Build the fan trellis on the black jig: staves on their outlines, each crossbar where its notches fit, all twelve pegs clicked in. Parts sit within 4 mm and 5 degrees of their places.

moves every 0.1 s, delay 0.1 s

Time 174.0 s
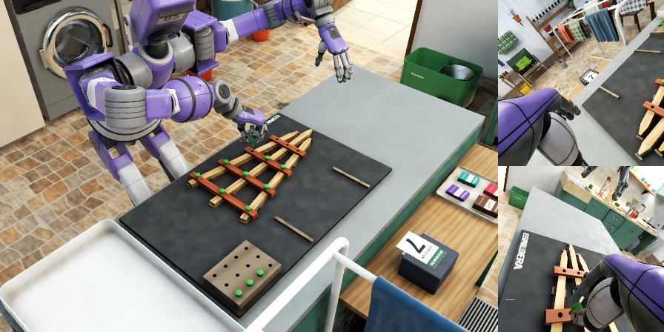C541 R505732545503600503595496531006t514535624i524556625m505556625r490543556e433662481 L565697587500600500445500583096t515512623i521394624m504394625r487393622e522684665

R500510502
hold
R500501500
hold
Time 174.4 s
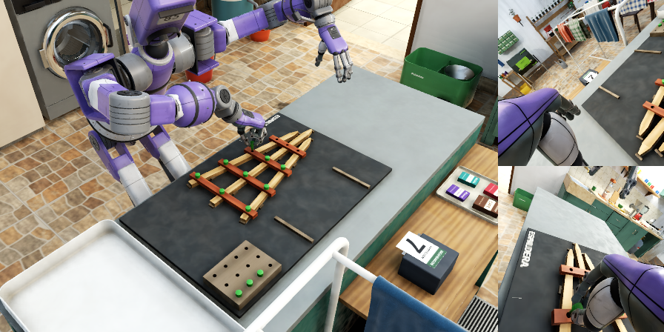C541 R504736546503600504595496532006t514535624i523556625m505556625r490543556e434664481 L565697587500600500445500583096t515512623i521394624m504394625r487393622e522684665

hold
R500502500
R501504501
R501506501
R500507501
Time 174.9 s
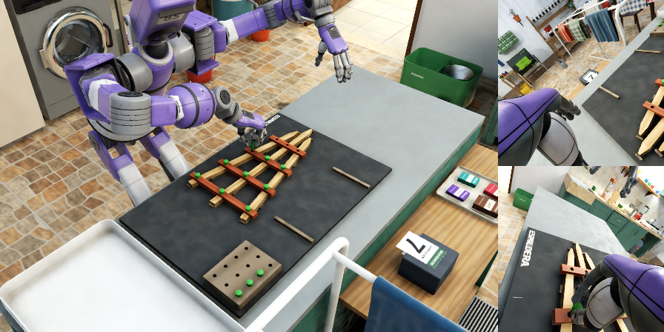C541 R505737546503600504595496532006t514535624i523556625m505556625r490543556e434666481 L565697587500600500445500583096t515512623i521394624m504394625r487393622e522684665

R500508500
R500508500
R500510500t500514495i499494497
R500512500t501516494i499493497m500491496
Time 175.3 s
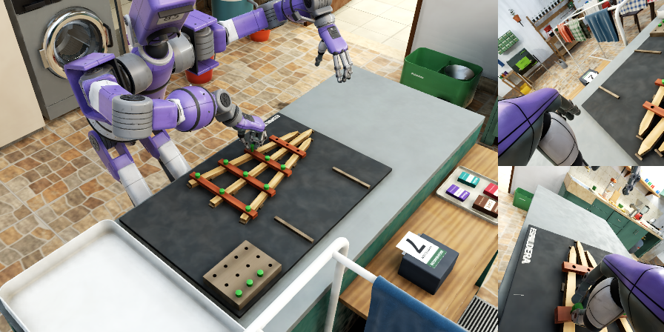C541 R505740546503600504595496532006t514535624i523556625m505556625r490543556e435668481 L565697587500600500445500583096t515512623i521394624m504394625r487393622e522684665

R500511500t501518493i498492497m500490495
R500513500e503505500
Re503506500
hold
